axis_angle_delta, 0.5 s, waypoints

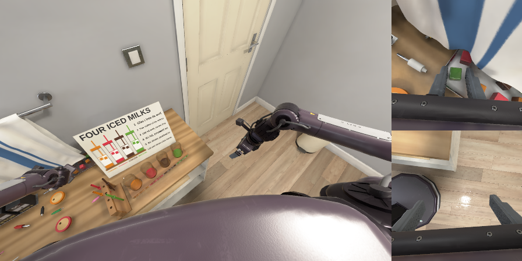R 388 -275 166, 20 16 -97, 64 -77 0, 110. L 458 646 26, 37 56 -74, 84 -54 0, 29. Base. Camera 126 -12 746, 57 -10 -82, -18 -98 0

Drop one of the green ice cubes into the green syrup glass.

right position: 0.0 0.0 0.0
left position: 0.0 0.0 0.0; rotation: -0.11 0.99 -0.11 0.2; gripper: 2.2
base: 0.0 0.0 0.0
